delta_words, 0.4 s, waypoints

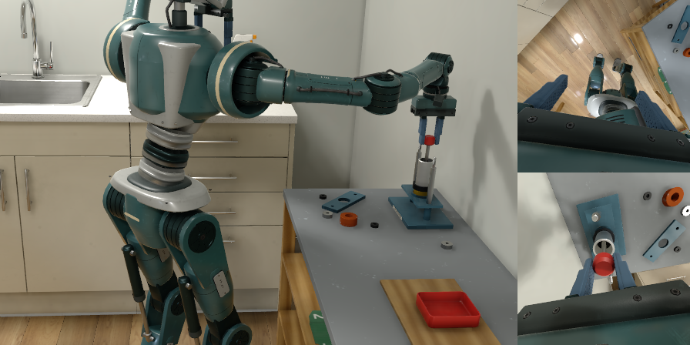R 492 577 1816, 0 100 -1, -100 0 -10, 31. L -119 356 1991, 0 100 0, 72 0 -69, 110. Base. Camera 1626, 1 36 93, 100 -4 0

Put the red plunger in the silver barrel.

R down 9 tipaway 0 close 31 L right 0 B500500500
